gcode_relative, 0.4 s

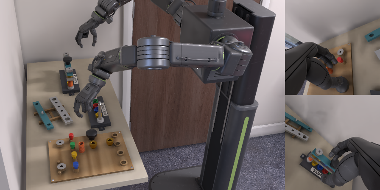R 494 -310 214, 0 0 -100, 100 0 0, 40, tips 13 13 104, 20 66 105, 5 66 105, -9 34 55, -18 32 50. L 559 54 107, 0 0 -100, -85 -52 0, 29, tips 12 -18 104, 20 -60 106, 6 -60 105, -9 -34 55, -18 -33 50. Base. Camera 666 1125 856, -25 -81 -53, -96 27 4

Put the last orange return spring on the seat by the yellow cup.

T1 G91 G1 X0.0 Y0.0 Z0.0 A0.0 B0.0 C0.0 S40.4
T2 G91 G1 X19.0 Y65.0 Z-25.2 A-0.3 B0.2 C13.7 S29.3
